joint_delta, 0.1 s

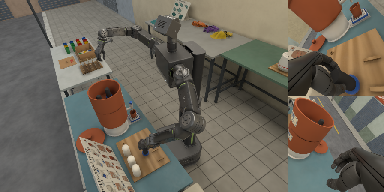R joints 123 72 -110 90 117 -69 -29, 520 -359 1185, 0 0 -100, 71 71 -1, 22, tips 13 22 105, 20 57 105, 5 56 105, -8 34 56, -18 33 50. L joints 72 77 -121 106 96 -11 -34, 388 318 811, 0 1 -100, -67 74 0, 29, tips 13 -19 104, 20 -61 105, 5 -62 105, -8 -34 53, -17 -33 48. Torso joints 781. Base. Camera 456 964 1858, -13 -74 -66, -96 27 -11

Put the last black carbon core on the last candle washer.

R500501500501500500500501t500499499i500500500r500500500l500500499 L574582535590446389567485t501484496i499510498m500509497r500500498l501500499 B500500500
